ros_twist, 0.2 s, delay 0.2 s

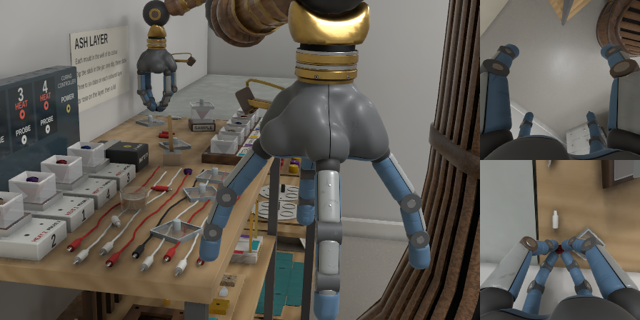R 704 -608 46, 0 0 -100, 75 67 0, 15, tips 0 -18 179, 18 0 178, 0 16 178, -18 0 178. L 336 653 140, 0 0 -100, 0 -100 0, 195, tips 0 110 179, 110 0 179, 0 -110 179, -110 0 179. Camera 407 1224 399, 2 -96 -27, -100 -2 3

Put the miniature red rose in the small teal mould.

right_twist: {linear: {x: -0.105, y: 0.196, z: 0.066}, angular: {x: 0.00, y: 0.00, z: 0.00}}
right_gripper: {position: 0.000}
right_thumb: {thumb_x: 0.000, thumb_y: 0.000, thumb_z: 0.000}
right_index: {index_x: 0.000, index_y: 0.000, index_z: 0.000}
right_middle: {middle_x: 0.000, middle_y: 0.000, middle_z: 0.000}
right_ring: {ring_x: 0.000, ring_y: 0.000, ring_z: 0.000}
left_twist: {linear: {x: -0.003, y: 0.001, z: 0.000}, angular: {x: 0.00, y: 0.00, z: 0.00}}
left_gripper: {position: 0.195}
left_thumb: {thumb_x: 0.000, thumb_y: 0.000, thumb_z: 0.000}
left_index: {index_x: 0.000, index_y: 0.000, index_z: 0.000}
left_middle: {middle_x: 0.000, middle_y: 0.000, middle_z: 0.000}
left_ring: {ring_x: 0.000, ring_y: 0.000, ring_z: 0.000}
